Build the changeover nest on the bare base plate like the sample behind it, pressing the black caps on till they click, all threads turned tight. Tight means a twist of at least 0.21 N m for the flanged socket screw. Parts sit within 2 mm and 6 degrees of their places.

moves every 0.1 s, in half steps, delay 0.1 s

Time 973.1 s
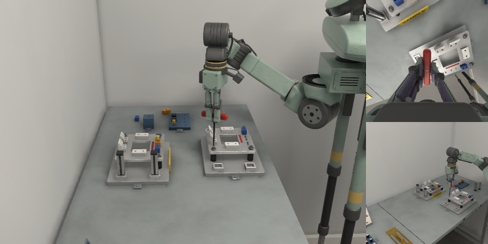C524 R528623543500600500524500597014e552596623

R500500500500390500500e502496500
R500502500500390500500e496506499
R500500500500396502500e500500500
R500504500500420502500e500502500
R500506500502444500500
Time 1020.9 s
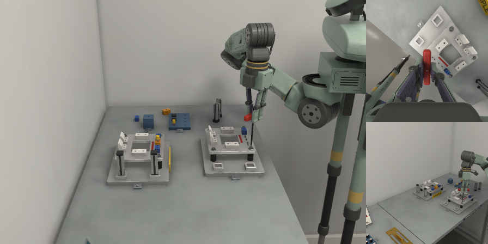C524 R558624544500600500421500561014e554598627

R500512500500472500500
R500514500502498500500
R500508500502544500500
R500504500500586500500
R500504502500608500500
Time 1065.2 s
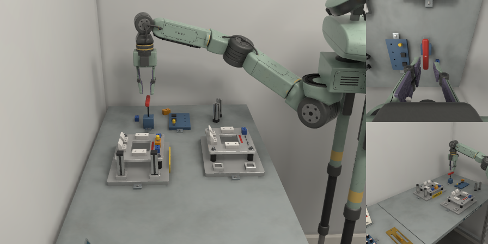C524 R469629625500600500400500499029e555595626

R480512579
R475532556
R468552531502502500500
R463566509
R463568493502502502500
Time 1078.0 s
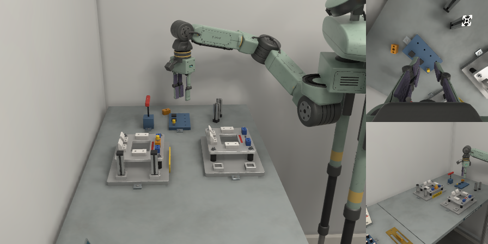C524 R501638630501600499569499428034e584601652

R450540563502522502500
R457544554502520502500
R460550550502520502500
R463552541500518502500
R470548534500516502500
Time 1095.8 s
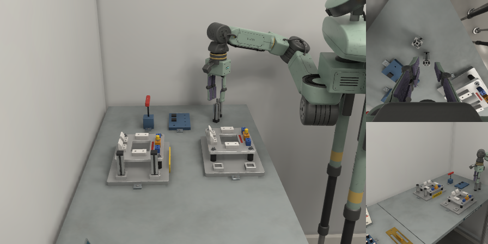C524 R537639628500600500577500436036e617604661

R500500500500500500500
R500500500
R500502500
R500514500
R498528500500498500500
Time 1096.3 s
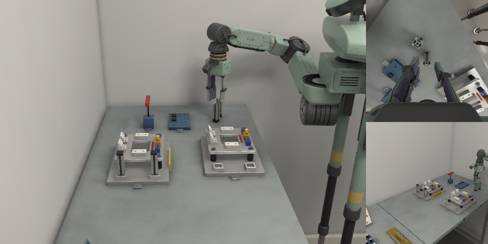C524 R537640628500600500577500436036e617604661

R498536500
R500538500
R500538500
R500534500
R500524500
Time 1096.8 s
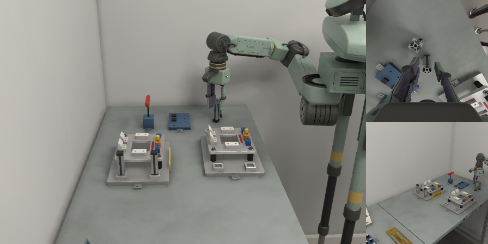C524 R537650628500600500578500437036e618609662

hold
hold
R500498500500500500464
hold
hold
hold
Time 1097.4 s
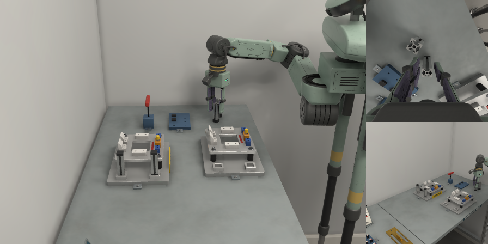C524 R537651628500600500577500437028e618610663

hold
hold
hold
hold
hold
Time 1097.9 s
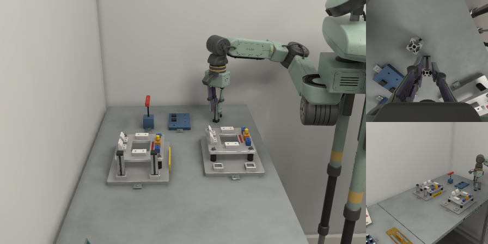C524 R537651628500600500577500437019e618610663

hold
R500496500
R500490500
R500486500
R499480496500498500500
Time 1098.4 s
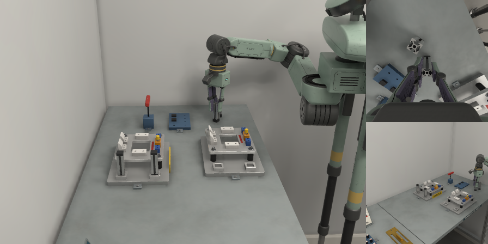C524 R537650628500600500577500437019e618609662

R499462476500494500500
R497444450500488500500
R494432428500484500500
R495430416500480500500
R494434406500480500500
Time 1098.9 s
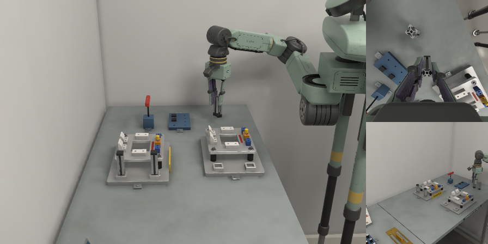C524 R536637617500600500583500444019e610600659

R495442400500480498500
R492452396498480498500
R492460392498480500500
R493470386498480500500e436456458
R493478384500480500500e422472456
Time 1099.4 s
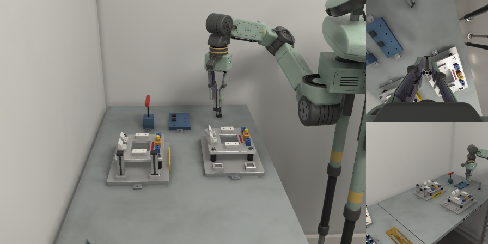C524 R534624590500600500592500460019e594589650

R493488386498480500500e407494456
R491496386498480500500e407500452
R493500386498482500500e402506444
R493502386498482500500e409502435
R493508386498480502500e418498428
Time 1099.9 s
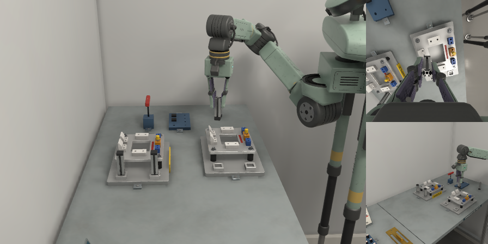C524 R532622561500600500597500476019e570587636

R493514388498480502500e413514423
R495530402498482500500e422524432
R494546422498484500500e443524447
R494560442498486500500
R496568454498486500500
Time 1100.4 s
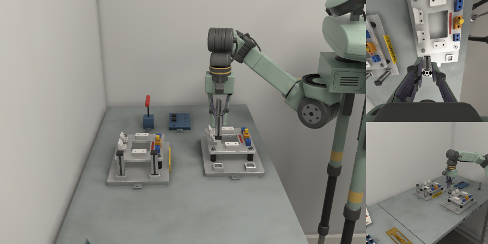C524 R531629536500600500600500492019e552591620

R496570468498486500500
R499562480500488502500
R501538490
R499514496500498500500
hold
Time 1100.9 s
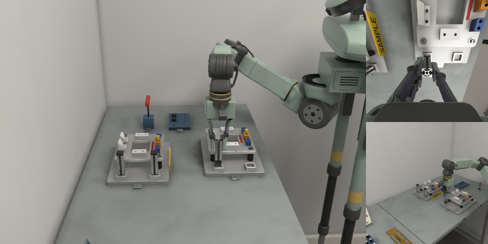C524 R531643529499600500600501501019e548596617

R500498502
hold
hold
R500504500
R502508500
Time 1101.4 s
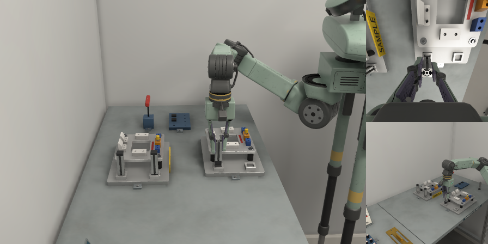C524 R530643530500600500600500501019e548596617

R502510500
R502512500
R500516500
R500520500
R500514500498500500500
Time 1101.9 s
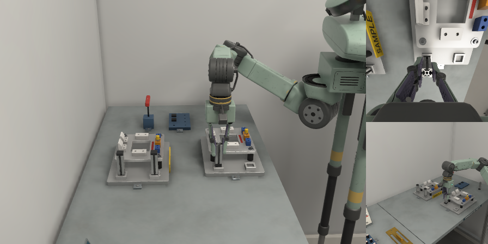C524 R531646530500600500600500501019e548598618

hold
R500500500
hold
R500500500500500500510
hold
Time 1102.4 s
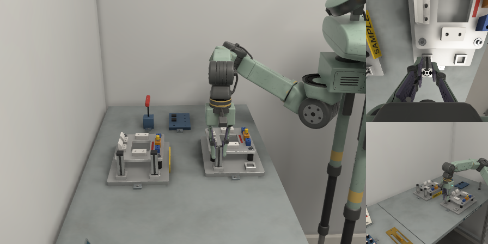C524 R531647530500600499600500501019e548598618

hold
hold
hold
hold
R500484500
R500468500
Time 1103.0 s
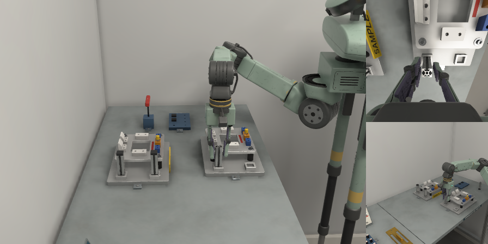C524 R531647530500600499600500502029e548598618

R500454500
R503450504500500500507
R504448528500498500500
R505452556500494500500
R507466586500492500500
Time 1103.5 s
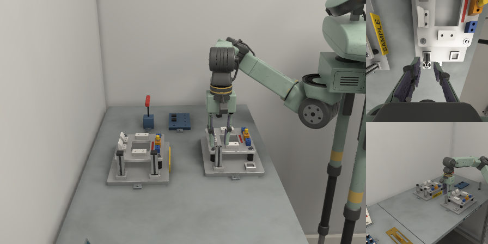C524 R531635533499600499600501502036e552594621

R509484602502492500500
R508496608502494500500
R509500610502492498500
R509500612502492498500e579514576
R509500614502492500500e590504571
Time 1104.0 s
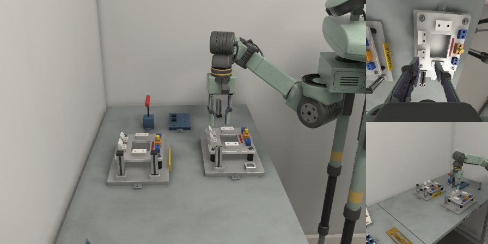C524 R534632559500600499600500510036e567601642

R511500610502492500500e599494563
R511502610502492500500e606490555
R509502612502492498500e605492547
R511500612502492500500e600498537
R509500612500494500500e593504530
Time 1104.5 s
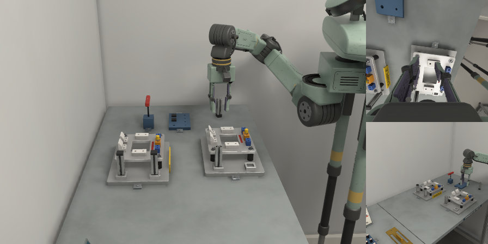C524 R536632588500600499599500517036e593600655

R511500612502494500500e592498522
R509500612502492500500e585498517
R511500610502492500500e580494510
R509500612502492500500e573496504
R510504608502492500500e559504504
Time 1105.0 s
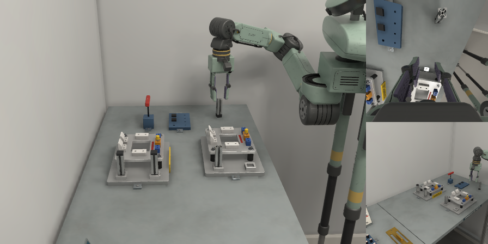C524 R539632617500600499597500523036e615600659

R509512596502492500500e553500501
R507524586502494500500e544502500
R505534568502496500500e533512504
R502536548500496500500e519522508
R501526526
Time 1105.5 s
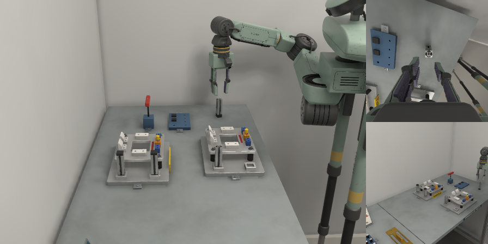C524 R541637639500600500596500528036e625603660

hold
R500500500
hold
R500502500
R498514500502500500500
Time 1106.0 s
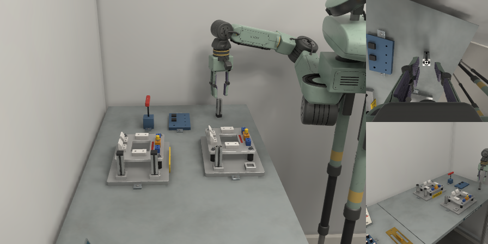C524 R541640641500600500596500529036e625604661

R496528501
R498536500
R500538500
R500538500
R500536500
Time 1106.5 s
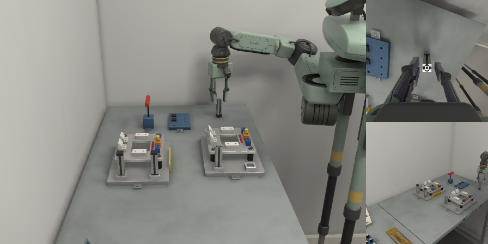C524 R541648641500600500596500529036e626608662

R500522500
hold
hold
R500500500500500502464
hold
R500500500500500500500
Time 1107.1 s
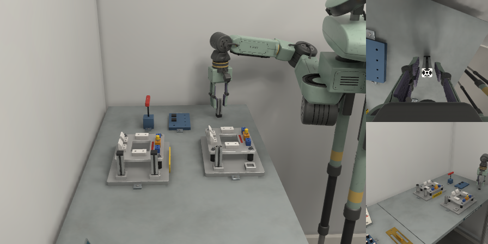C524 R541651641500600500596500529034e626609662

hold
hold
hold
hold
hold
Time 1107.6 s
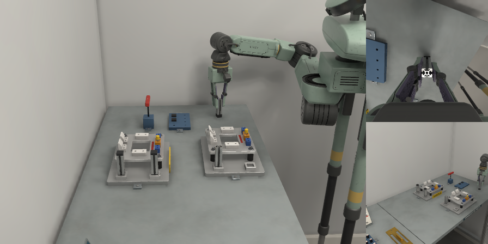C524 R541651641500600500596500529019e626609662

hold
hold
R500496500
R500490500
R500484500
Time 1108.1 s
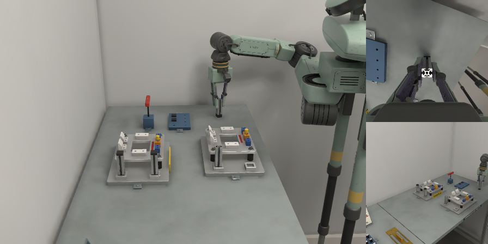C524 R541651641500600500596500529019e626609662

R499480496
R503466477500502500500
R506450457500504500500
R510436436500506500500
R510434424500506500500
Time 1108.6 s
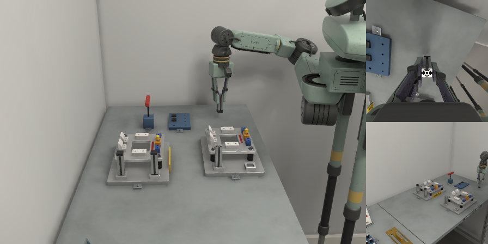C524 R541642635500600501596500527019e625603660

R510436412500506500500
R512442408498506500500e470466486
R513450403498506498500e457482492
R513460401498508498500e445490493
R513468397e442484490
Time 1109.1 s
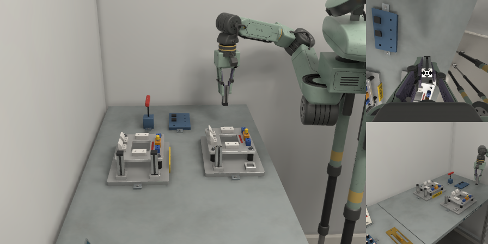C524 R544627612500600501598500522019e616594657

R516476395498506500500e442480486
R516484393498508500500e435482482
R514492393498508500500e438474476
R512498393498506498500e443464467
R514500391498506500500e431472463
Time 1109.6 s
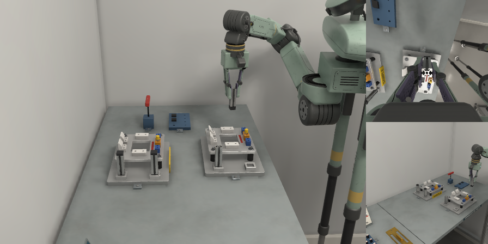C524 R548622585499600501599500515019e600587651

R514500393498506500500e414488463
R514500393498506500500e395502457
R514500391500506500500e380510445
R514504393500506500500e389506436
R514512395498508500500e396508429
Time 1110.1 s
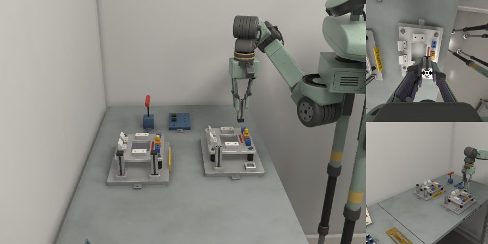C524 R552622557499600501599500510019e574586638

R515522397498508500500e399516425
R511536416498506500500e425514437
R508548436498504500500e441520451
R506558453498504500500e449534464
R505564463498504500500e460532473
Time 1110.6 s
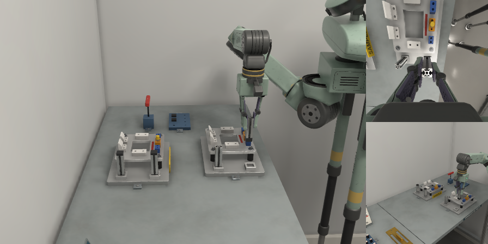C524 R555630536499600501600501505019e555590622

R502564471498504500500
R504554481498504500500
R501532492
R500512498
R500500500500500500500
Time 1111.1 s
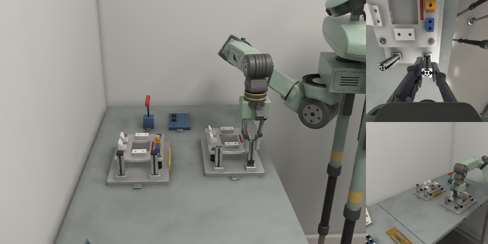C524 R556643530499600500600501502019e551593620

R500500500
hold
R500504500e494510497
R500506500502500500500e485518496
R500510502e483524494
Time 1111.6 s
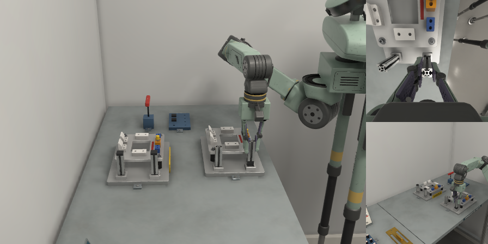C524 R556644530499600500600501502019e550595619

R500510502e485524496
R500516500e490520497
R500520500e494512499
R500514500e496506501
hold
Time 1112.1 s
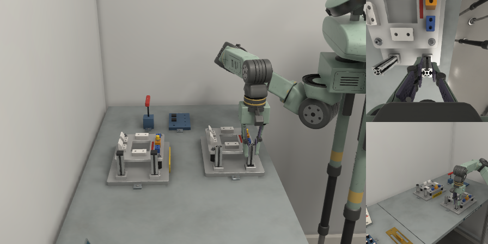C524 R556647530500600501600500502019e547600619

hold
hold
R500502500500500500510
hold
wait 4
R500500500
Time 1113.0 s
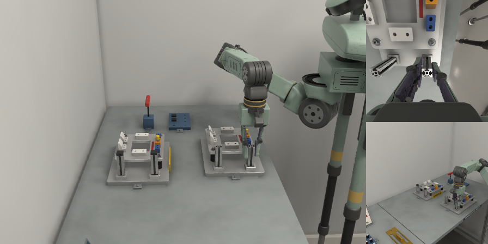C524 R556648530500600501600500502028e547600619

hold
hold
hold
R500484500
R500466500
R500454500
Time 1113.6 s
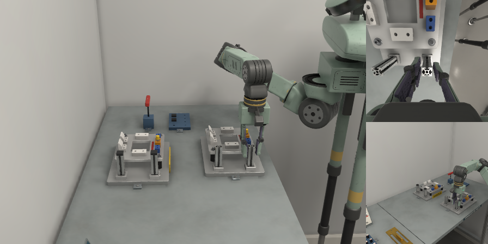C524 R556644530499600501600500502029e548598618

R498448502500500500507
R490438513
R478434533
R462452562
R447474584
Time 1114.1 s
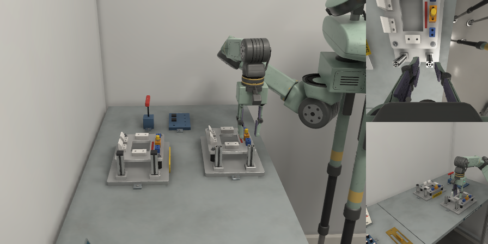C524 R551630537499600500600501502036e552596623

R438492595e550520574
R435498599e571498575
R437500599e571494567
R438500595e566494554
R436502597e561496546
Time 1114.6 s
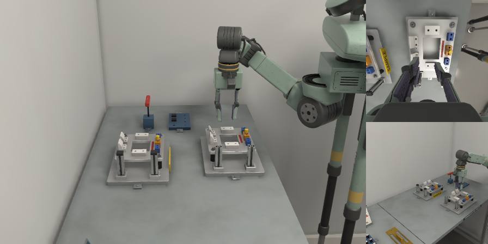C524 R535629561500600500600500502036e567598640

R436500597e549502538
R436500597e548494530
R435504599e539498523
R436508597e527510521
R438514595e522506515
